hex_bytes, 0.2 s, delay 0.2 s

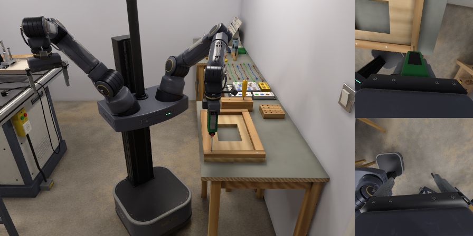R -500 409 990, 0 100 0, -83 0 -56, 110. L 139 610 1025, 1 100 0, -1 0 -100, 42. Base. Camera 810, -1 49 87, 100 2 0

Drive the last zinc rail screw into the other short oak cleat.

8008008008008008000007F380980E800800800B5D800800800
